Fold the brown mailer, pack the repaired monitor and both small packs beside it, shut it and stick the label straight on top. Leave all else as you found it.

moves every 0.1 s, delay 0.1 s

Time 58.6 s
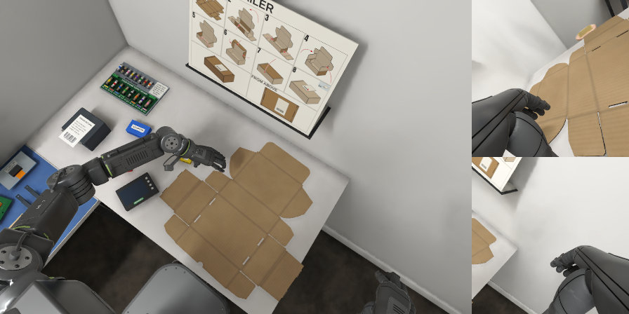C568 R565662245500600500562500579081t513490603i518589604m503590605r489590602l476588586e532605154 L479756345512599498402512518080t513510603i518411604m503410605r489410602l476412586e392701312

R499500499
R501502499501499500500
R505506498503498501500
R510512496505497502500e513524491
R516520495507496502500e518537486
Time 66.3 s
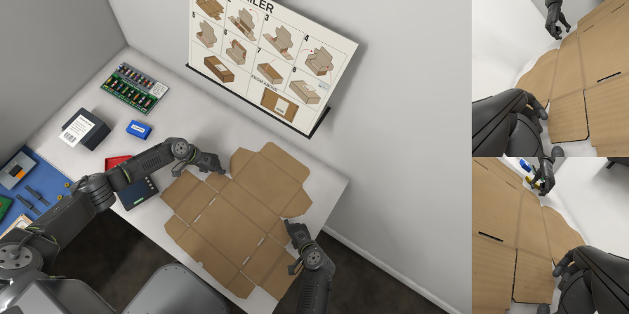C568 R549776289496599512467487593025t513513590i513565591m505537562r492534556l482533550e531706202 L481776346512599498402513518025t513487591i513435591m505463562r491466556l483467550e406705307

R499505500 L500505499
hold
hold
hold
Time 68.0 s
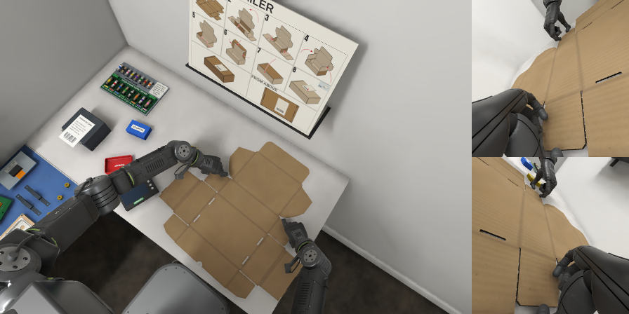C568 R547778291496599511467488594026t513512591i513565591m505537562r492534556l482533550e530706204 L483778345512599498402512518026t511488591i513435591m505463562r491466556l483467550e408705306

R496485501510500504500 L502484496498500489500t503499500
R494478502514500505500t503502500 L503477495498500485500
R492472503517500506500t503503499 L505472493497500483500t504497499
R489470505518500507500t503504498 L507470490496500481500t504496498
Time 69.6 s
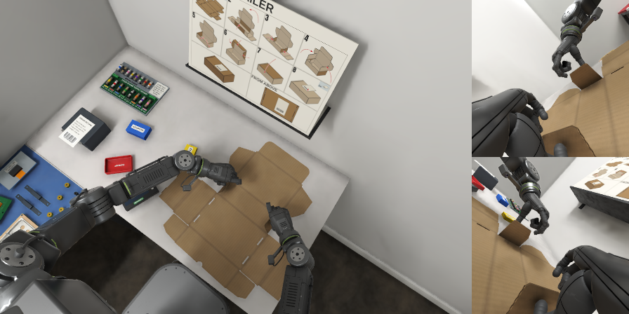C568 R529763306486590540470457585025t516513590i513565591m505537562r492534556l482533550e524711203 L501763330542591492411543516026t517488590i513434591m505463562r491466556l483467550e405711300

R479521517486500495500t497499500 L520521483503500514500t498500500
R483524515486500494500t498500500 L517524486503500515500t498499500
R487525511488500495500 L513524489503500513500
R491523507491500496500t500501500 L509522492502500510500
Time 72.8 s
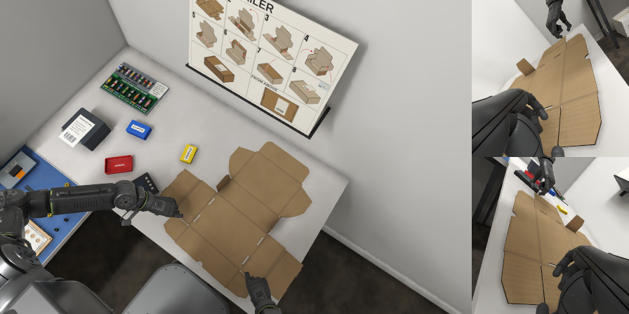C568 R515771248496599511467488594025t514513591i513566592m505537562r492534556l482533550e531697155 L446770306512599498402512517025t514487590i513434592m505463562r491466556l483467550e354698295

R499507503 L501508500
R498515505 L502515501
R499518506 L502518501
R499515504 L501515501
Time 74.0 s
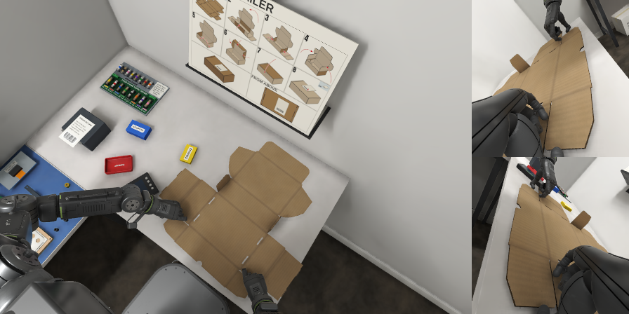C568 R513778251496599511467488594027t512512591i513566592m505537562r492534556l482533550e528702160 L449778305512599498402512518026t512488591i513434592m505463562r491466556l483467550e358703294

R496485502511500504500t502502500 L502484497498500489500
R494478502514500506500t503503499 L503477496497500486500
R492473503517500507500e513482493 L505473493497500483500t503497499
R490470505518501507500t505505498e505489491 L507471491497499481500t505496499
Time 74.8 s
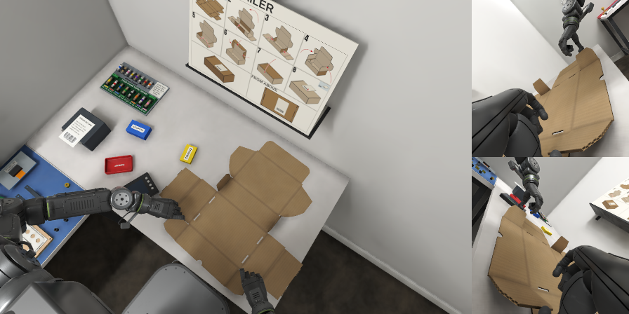C568 R509764254486591538468460586025t511514590i513566592m505537562r492534556l482533550e531696154 L452763302540592493410540517025t511486590i513434592m505463562r491466556l483467550e352701289

R479491518t507502499 L520492483499500495500t508498500e506506501
R478495519503500502500t506499501e523492529 L521496482t507501501e508507502
R476501519t504496502e527490539 L522502480499500497500t505504502e512511499
R474505520502500501500t502493503e521495542 L524506479t502506502
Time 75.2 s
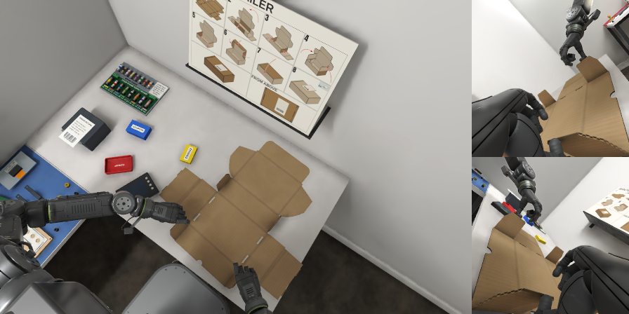C568 R503760259485589542469455584018t518520588i513566592m505537562r492534556l482533550e537695162 L458760296544590492412544516020t518482589i513434592m505463562r491466556l483467550e354703290

R473506521500501500500t500494503 L525507478500500501500t499504501
R473508521496501498500t498495502 L526509478501500505500t499503501
R475513520491500496500t497496501 L525512478501500509500t498502501
R478518518487500495500t496499500 L523516481502500512500t496501500
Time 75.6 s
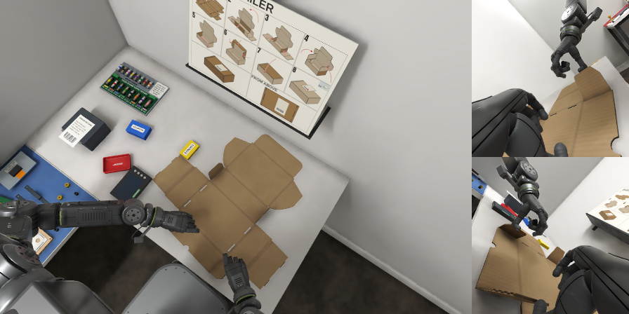C568 R494762267485590542470456584026t517513591i513566592m505537562r492534556l482533550e543693179 L467763289542590492411543516025t518487591i513434592m505463562r491466556l483467550e361707290

R482523515485499494500t497501500 L520521484503499514500t496500500
R485526511484500494500 L517524488503499515500
R488526509486499494500t499501500 L513525490503499513500
R492524506489500495500 L509524493502499511500
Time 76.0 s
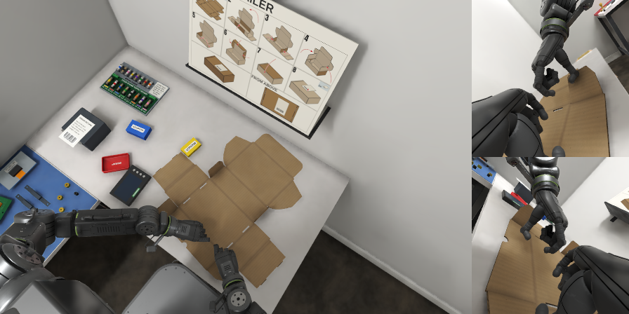C568 R488770271490596527468471590026t514513591i513566592m505537562r492534556l482533550e544692198 L473770284528596494406528517026t514487591i513434592m505463562r491466556l483467550e369715283

R495516504 L505516495
R494508503
Ri500505500 L503503495i500494500
R495498501500499500500i499507500 L502498496i499493500
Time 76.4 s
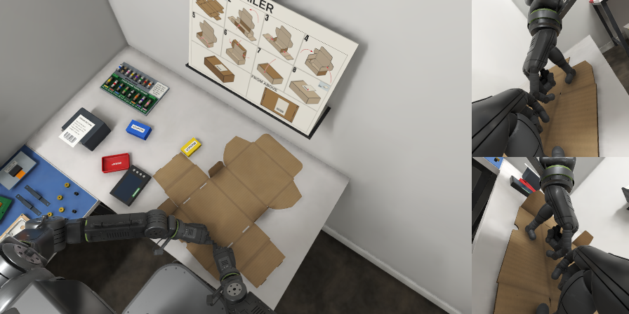C568 R488776272493598521468478592023t513513591i514560592m505537562r492534556l482533550e543692202 L474776284521598495404522516023t514487591i514440592m505463562r491466556l483467550e372717282

R498486498504499501500i499508500 L498486499501502496500i499492500
R503474494508498503500i499509499 L493474503500502491500i499491499
R511467488511499504500i499508499 L485467510500501488500i499491499
R519467482512499504500i500503500 L478468516499501487500i500496499
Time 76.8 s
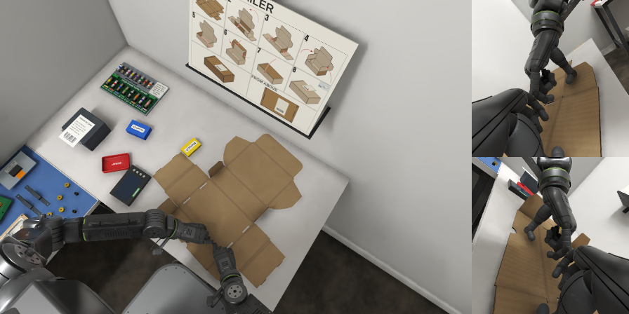C568 R488771271490596526468472591026t513513591i513568591m505537562r492534556l482533550e545691195 L473771284527596494405528516027t513487591i513433591m505463562r491466556l483467550e368714285

R524474478510499503500i500498501 L474474519i500502500
R525482477i501496501 L474482520i501504501
R523491480i500497500 L476491519
R522496483500500500500 L480496519
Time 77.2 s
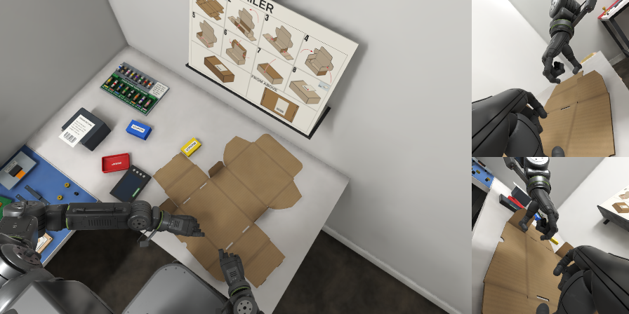C568 R496763265487593535468463587026t513513591i513567592m505537562r492534556l482533550e546688180 L466763290536593493408537517026t513487591i513433591m505463562r491466556l483467550e359704293

R530492490498497498500 L484492528501503502500i500501500
R542486495495495497500 L487486540502505505500
R553486496493492496500 L486486551502508507500
R559492494492492496500 L483492556502509508500
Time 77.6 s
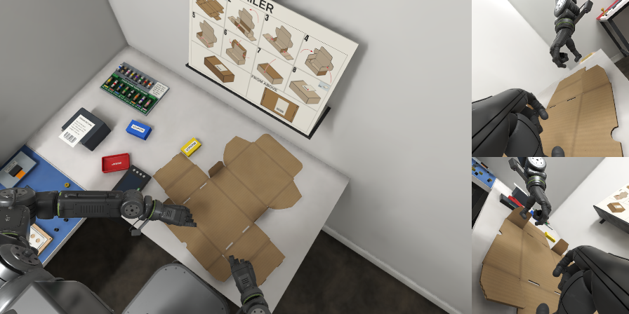C568 R506760262488594532464466587026t513513591i513566591m505537562r492534556l482533550e549681176 L460760300533594493408534520026t513487591i514434592m505463562r491466556l483467550e358697300

R562498491492491496500e506482493 L480498558502509509500
R562503489492491496500 L477502558503509509500
R562506488492491496500 L477506558503509509500
R561511489492491495500 L478511558503509509500
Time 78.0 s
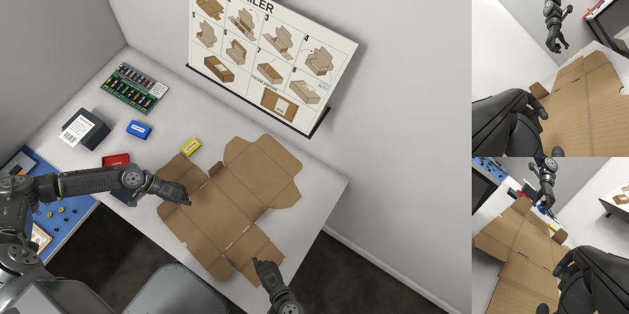C568 R526760259489597522454476586026t513513591i513566591m505537562r492534556l482533550e551676174 L454760319523597493408524530025t513487591i513434592m505463562r491466556l483467550e362695305

R558521492491491495500 L481520555503509509500
R552528495492491496500 L485527550503509508500
R536523497494494497500 L491523534502506506500
L495514518
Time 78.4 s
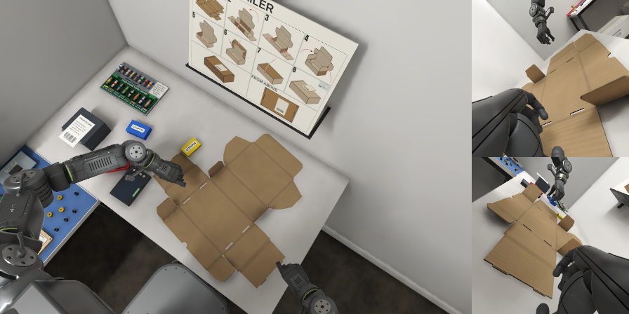C568 R545767256492599512445485582026t513513591i513566591m505537562r492534556l482533550e550680179 L448767337514599494410515540026t513487591i513434592m505463562r491466556l483467550e372697309

R506505498
hold
hold
L500500499
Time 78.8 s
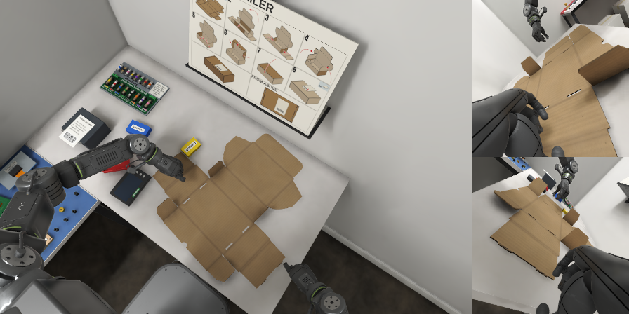C568 R548769255493599510443488581026t513513591i513566591m505537562r492534556l482533550e550680180 L447769340511599494410513542025t513487591i513434592m505463562r491466556l483467550e374698309

hold
hold
R500500500 L500500499
L500500499
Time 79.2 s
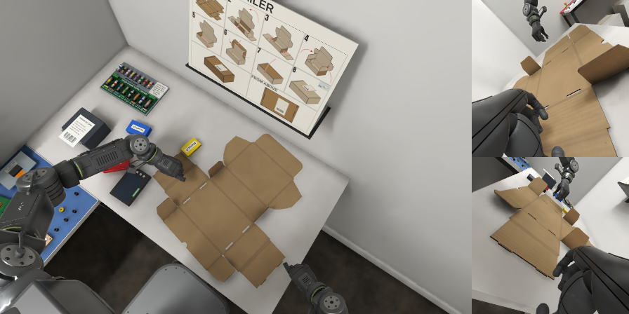C568 R548769256493599510443488581026t513513591i513566591m505537562r492534556l482533550e550680180 L448769340511599495410513542025t513487591i513434592m505463562r491466556l483467550e374698309

hold
R499500500
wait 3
R479501512498502499500e503496512 L496496492499499497500
R458503524496504497500e505492526 L492494486498497493500
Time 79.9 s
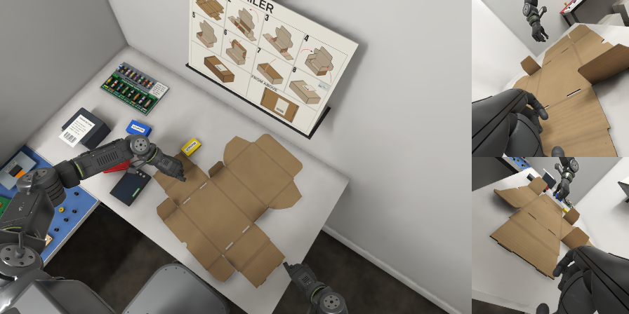C568 R547770257493599510444488582026t513513591i513566591m505537562r492534556l482533550e550680181 L448769340512599494410513542025t513487591i513434592m505463562r491466556l483467550e373698309

R441504534495505496500e507486544 L488492482497495490500
R433506537494506496500 L486491480496495489500
R433513536494506496500 L486491480495495488500
R439519531495506496500 L487491479495495488500
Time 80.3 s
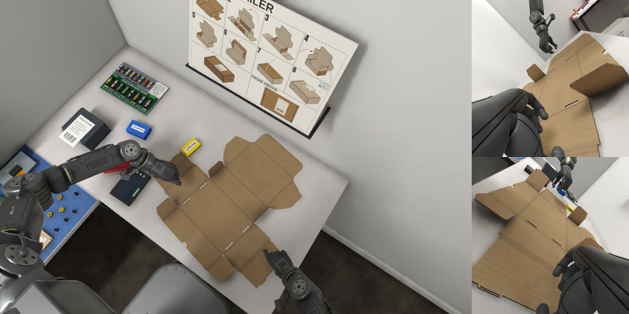C568 R526773269497600503449496586026t513513591i513566591m505537562r492534556l482533550e552675200 L444767333523597492410525536025t513487591i513434592m505463562r491466556l483467550e364698304

R460519520 L487491480495494488500
R481514509 L487491479496494488500
R494511501499501499500 L487490478496494488500
R499509497 L489491477496495489500
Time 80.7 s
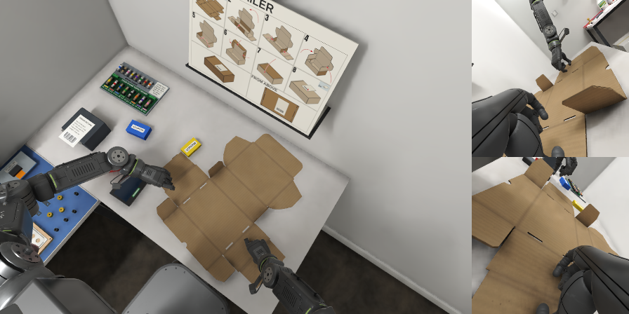C568 R517778274500600500452500588026t513513590i513566591m505537562r492534556l482533550e548672218 L440764327537592489412538529025t513487591i513434592m505463562r491466556l483467550e356697298

R504508492 L497493479497497492500
R509508488500499500500t501500500 L505497481498498495500e493500492
R516508488499496500500i500498500 L509499477499495498500
R522507490499492500500t500502500i500495500m500500498r500500499l501500499 L509500471500492500500
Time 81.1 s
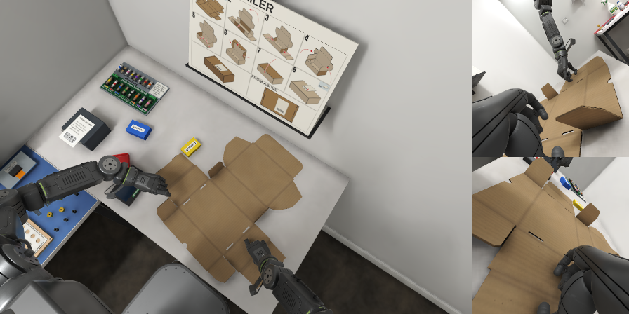C568 R518778273500600500451500587025t513514590i513567590m505537562r492534556l482533550e549674214 L440762321544589488414546524025t513487591i513434592m505463562r491466556l483467550e352697294

R526507492499490500500t500505500i501492500m500500497r500500497l501500498 L508499465500490500500
R527507492500489500500 L507499465500489500500
R521506493500492500500m500500497l501500498 L505499474
R513506495t499500501i500499501r500500498l500500498 L504499486500495500500
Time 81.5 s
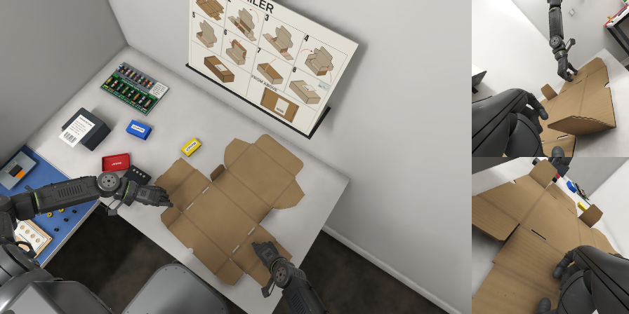C568 R525778271500600500442500581016t514519589i514560589m505537559r492534553l483533548e549682203 L442762310545589493412545514025t513487591i513434592m505463562r491466556l483467550e347696289

Rt499497501i499502501m501500497r500500498l500500498
Rr500500498l500500498
R502506497500499500500t499496502i499503502r500501499l500501499
Rm500500501
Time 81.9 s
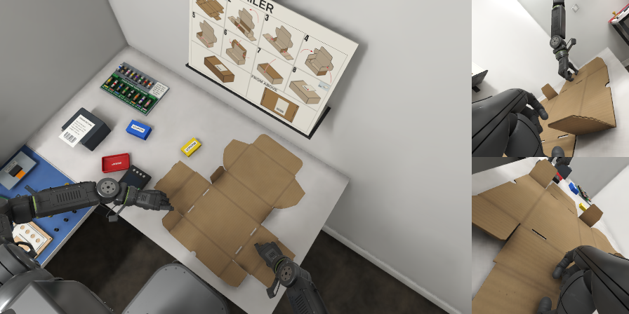C568 R527778271500600500440500580017t514519588i514560589m506537557r492534551l482534546e548683202 L443762309545589494412545512025t513487591i513434592m505463562r491466556l483467550e347696289

Rt499495502i499504502m500500502r500500501l500500501
Rm500500503r500500502l500499502
hold
Rr500500502
Rm499500501l500500501
Rm499500501
hold
Rm500500501r500500501l500500501
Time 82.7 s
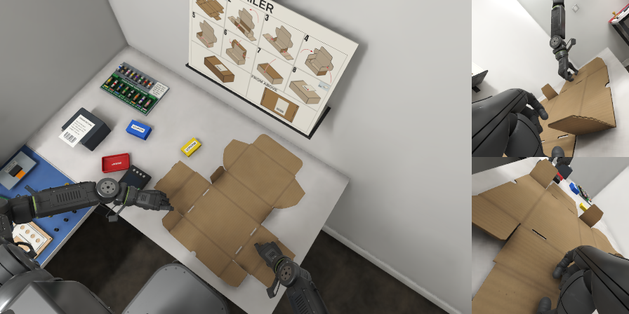C568 R527778271501600500440501580017t515519589i514561589m505537561r492534554l482533549e548683202 L443762309545589494412545513025t513487591i513434592m505463562r491466556l483467550e347696289

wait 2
Rm500500501 L514508497500502501500
L527514494500504501500
Ri499504502 L533508489
L531496484500502500500
L529489479500501499500
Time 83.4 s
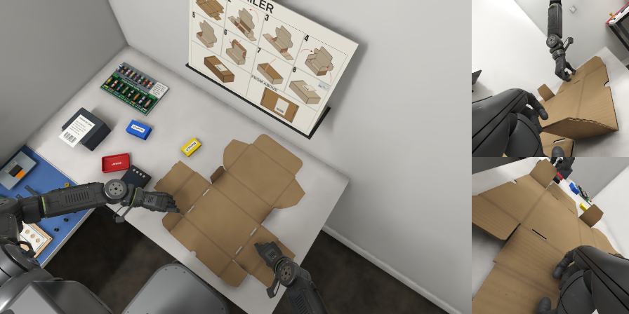C568 R527778271501600500440501580017t515519589i514561589m505536562r492534554l482533549e549683202 L450765307544589492412545515025t513487591i513434592m505463562r491466556l483467550e353700291

L529490477e510501510
L529496476500500501500e515500517
L529503476501500505500e521496526
L527510478501500509500t500499500e527493533
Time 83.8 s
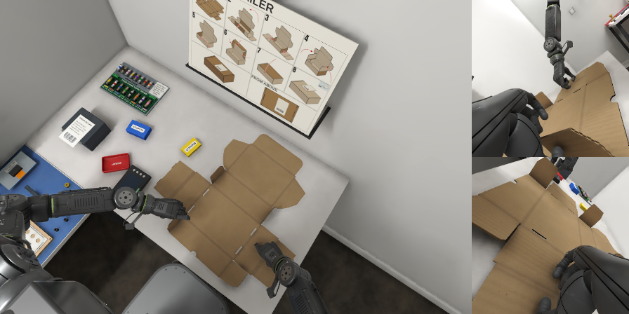C568 R527778271501600500440501580017t514519589i514561589m505537562r492534554l482533549e548683202 L459763300544590492412544516026t513487591i513434592m505463562r491466556l483467550e357700296

L524515480502501512500e529498526
L521519484502501513500e527511508
R501504496501500501500 L518523487503500514500e524522492
R494492491504505502500 L514525490503499513500e520525485
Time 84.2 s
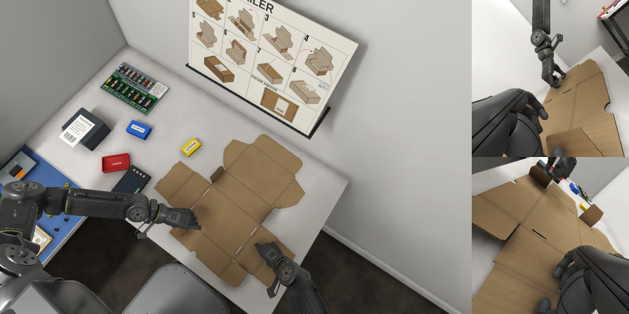C568 R527778271501600500440501580017t514519589i514561589m505537562r492534554l482533549e548683202 L466768293532595493407533518025t513487591i513434592m505463562r491466556l483467550e366702301

R486477483507510504500 L510525493502499511500
R474472474510514506500 L506519496502499507500
R464476467512516507500t500498500m500500501r500500501l501500501e513470488 L502513497
R458493465512517508500e504493485
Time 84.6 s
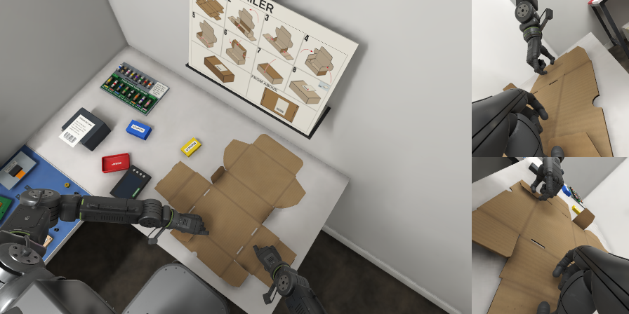C568 R522773267497600508449492586024t513514590i513565591m505537562r492534554l482533549e553674197 L470775292521598496404522518024t513485590i513434592m505463562r491466556l483467550e370708297

R459508468511517507500t500499500e495518475
R471513477508513505500
R484509487 Lt502504501
hold
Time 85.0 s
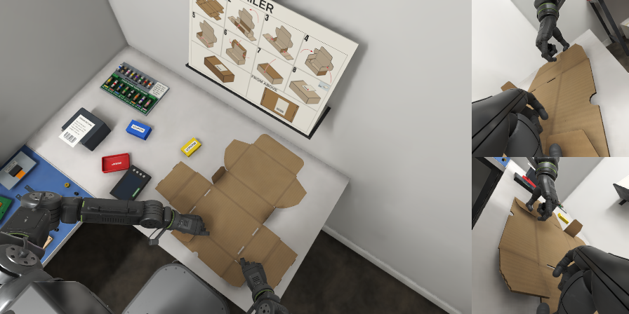C568 R510774258493598520465479591025t513513590i513565591m505536562r492534555l483533550e551679191 L469775291520598497404520518022t512484589i513434592m505463562r491466556l483467550e371708297

Lt502504502
Lt503505502
hold
R499499502 Lt501505502
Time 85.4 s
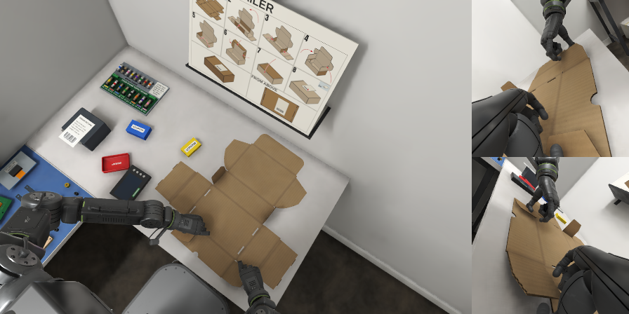C568 R509774257493597521467478592025t513513590i513565591m505536562r492534555l483533550e551680190 L470775292520598497404520518023t513485590i513434592m505463562r491466556l483467550e371708297

R497497506
R495493509502499501500 Lt501506502
R494488508506499503500
R494483506509500504500
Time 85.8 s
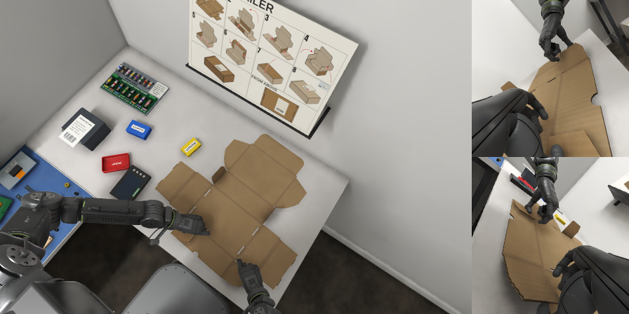C568 R508772260491597523466475591025t513513590i513565591m505536562r492534555l483533550e551680191 L470775292520598497404520518024t514485590i513434592m505463562r491466556l483467550e371708297

R494480505512500505500
R492479505513500505500 Lt501507501
R490479507513500505500
R487481509511500504500 Lt501507501
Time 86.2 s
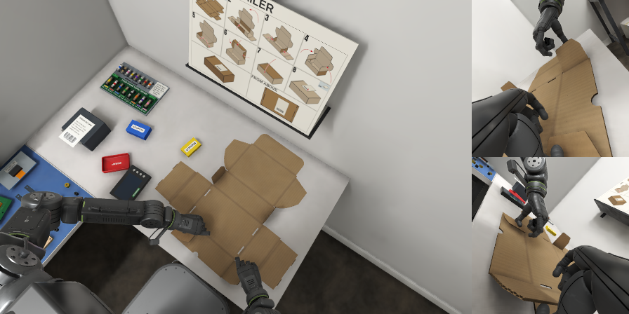C568 R506766262487592536468462587025t513513590i513565591m505536562r492534555l483533550e550682184 L470775292520598497404520518024t513486590i513434592m505463562r491466556l483467550e371708297

R485483512
R482486514504500501500
R481490515502500501500 Lt503508501
R480495516502500501500
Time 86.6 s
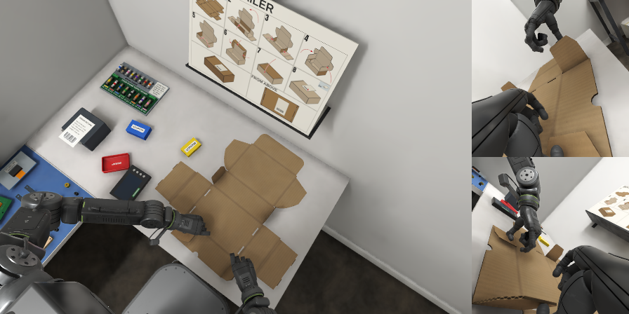C568 R501761266485590542469455584025t513513590i513565591m505536562r492534555l483533550e550683185 L470775292520598497404520518024t513486590i513434592m505463562r491466556l483467550e371708297

R478501518 Lt504508501
R475506519
R473508521498500499500
R473511522494500497500
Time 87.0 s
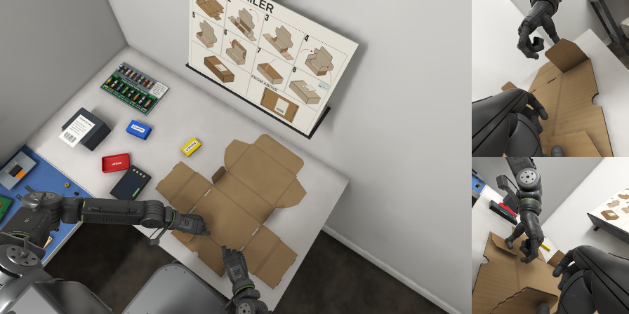C568 R493762272484589543469455584025t513513590i513565591m505536562r492534555l483533550e548687192 L470775292520598497404520518024t514486591i513434592m505463562r491466556l483467550e371708297

R475515521489500496500 Lt503508500
R478519519486500495500
R481523516485500494500
R485525513486500494500 Lt503509500
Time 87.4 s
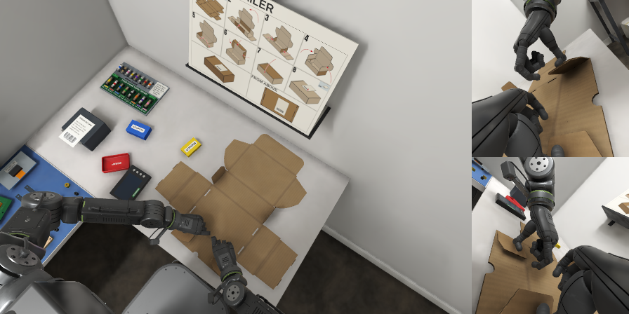C568 R486768278488594530468467589025t513513590i513565591m505536562r492534555l483533550e545687209 L470775292520598497404520518024t514486590i513434592m505463562r491466556l483467550e371708297

R489525509489500495500
R492521506492500496500
R494514504t500500501i500502501
Lt501512499i499494500
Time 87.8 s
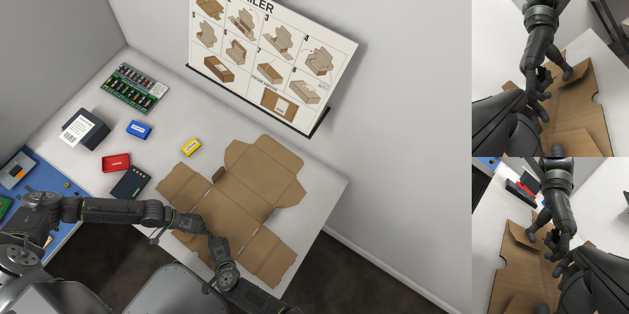C568 R484774280492597522467477591024t513514590i513563591m505536562r492534555l483533550e541687218 L469775292519598497403520517019t515484590i514441592m505463562r491466556l483467550e371708297

Ri500503501 Li499492500
R498500501500499500500 L499501497499501496500t502513499i499490500
R502488497505499501500i500503500 L498487500498500492500i499489500
R509476492509499503500i500503500 L493474504498500487500t502513498i499488499
